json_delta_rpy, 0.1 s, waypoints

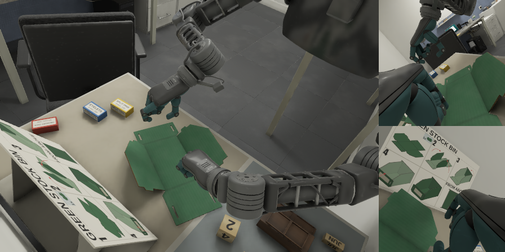R 522 -208 936, 19 -6 -98, 95 -25 20, 29, tips 16 16 107, 16 78 108, 6 44 74, -10 40 66. L 550 -42 889, -4 -34 -94, 12 93 -35, 0, tips 21 -44 81, 17 -46 124, 6 -43 74, -10 -40 66. Base. Camera 897 191 1503, -55 -42 -72, -70 70 13

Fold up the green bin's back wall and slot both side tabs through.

{"right": {"position": {"x": 0.1, "y": 0.3, "z": -0.4}, "rotation": {"roll": 0.1, "pitch": 0.4, "yaw": 0.1}, "grip": 0.31, "thumb": {"thumb_x": 0.2, "thumb_y": -0.2, "thumb_z": -0.7}, "index": {"index_x": -0.2, "index_y": 0.3, "index_z": 0.3}, "middle": {"middle_x": 0.0, "middle_y": 0.0, "middle_z": 0.1}, "ring": {"ring_x": 0.0, "ring_y": 0.0, "ring_z": 0.1}}, "left": {"position": {"x": -0.3, "y": -0.7, "z": -0.9}, "rotation": {"roll": -0.6, "pitch": 0.0, "yaw": 0.1}, "grip": 0.13, "thumb": {"thumb_x": -3.0, "thumb_y": 18.8, "thumb_z": 35.6}, "index": {"index_x": -2.7, "index_y": -37.5, "index_z": 4.2}, "middle": {"middle_x": -0.1, "middle_y": 0.2, "middle_z": 0.5}, "ring": {"ring_x": 0.0, "ring_y": 0.0, "ring_z": -0.1}}, "base": {"forward": 0.7, "left": 0.1, "turn_left": 0.0}}
